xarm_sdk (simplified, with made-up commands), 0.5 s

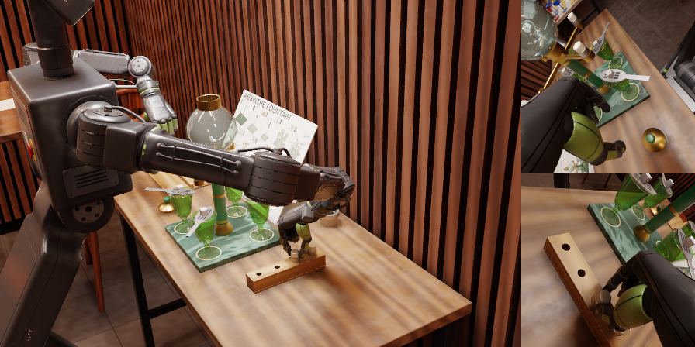R 438 -216 60, 0 0 -100, -49 87 0, 5, tips 15 32 124, 15 60 125, 7 44 71, -10 41 63, -21 39 57. L 298 277 214, 0 0 -100, 0 100 0, 30, tips 15 -16 125, 15 -78 126, 7 -44 74, -10 -40 66, -21 -39 60. Base. Camera -186 -1270 858, 42 80 -43, 87 -49 -7
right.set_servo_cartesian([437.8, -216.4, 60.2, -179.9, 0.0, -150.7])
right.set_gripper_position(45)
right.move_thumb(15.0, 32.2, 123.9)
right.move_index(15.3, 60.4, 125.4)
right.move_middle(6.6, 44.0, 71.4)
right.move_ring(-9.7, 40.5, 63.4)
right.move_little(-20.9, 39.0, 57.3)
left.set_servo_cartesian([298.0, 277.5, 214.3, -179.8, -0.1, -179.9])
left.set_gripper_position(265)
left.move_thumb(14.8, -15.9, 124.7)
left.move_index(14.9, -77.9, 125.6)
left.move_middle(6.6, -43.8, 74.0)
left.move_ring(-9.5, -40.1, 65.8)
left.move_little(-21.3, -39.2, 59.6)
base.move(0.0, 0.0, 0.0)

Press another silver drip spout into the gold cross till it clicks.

right.set_servo_cartesian([447.7, -200.1, 118.5, -179.9, 0.0, -150.7])
right.set_gripper_position(0)
right.move_thumb(18.6, 59.6, 113.0)
right.move_index(20.5, 33.9, 113.6)
right.move_middle(6.4, 44.2, 66.7)
right.move_ring(-9.7, 40.5, 58.6)
right.move_little(-19.9, 39.0, 54.3)
left.set_servo_cartesian([298.0, 277.2, 214.4, -179.9, -0.1, -180.0])
left.move_thumb(14.9, -15.7, 124.7)
left.move_index(15.0, -77.9, 125.6)
left.move_middle(6.6, -43.8, 74.1)
left.move_ring(-9.6, -40.1, 65.4)
left.move_little(-20.7, -39.1, 58.9)
base.move(-0.1, 0.0, 0.0)
